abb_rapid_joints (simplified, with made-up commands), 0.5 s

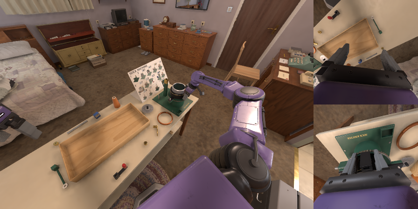R joints 99 73 61 64 -52 -74 -8, 533 -592 890, 20 6 -98, -27 96 0, 48. L joints 159 25 19 93 -5 -89 19, 509 268 1150, 0 0 -100, 45 89 0, 94. Torso joints 768. Base. Head -32 47. Camera 118 -42 1484, 58 -36 -73, -53 -85 0
T_ROB_R: MoveAbsJ [99.0,72.8,61.2,64.4,-51.9,-73.6,-8.1], v10, fine, tool0;
T_ROB_R: g_MoveTo 47.9;
T_ROB_L: MoveAbsJ [158.8,25.4,18.9,93.3,-4.7,-89.2,18.6], v10, fine, tool0;
T_ROB_L: g_MoveTo 94.0;
Set_torso [767.9];
Set_base [0.0,0.0,0.0];
Set_head [-32.0,46.9];

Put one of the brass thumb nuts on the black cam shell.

T_ROB_R: MoveAbsJ [110.4,78.5,62.0,73.1,-53.5,-87.2,2.3], v150, fine, tool0;
T_ROB_L: MoveAbsJ [158.8,25.4,18.9,93.3,-4.7,-89.2,18.5], v10, fine, tool0;
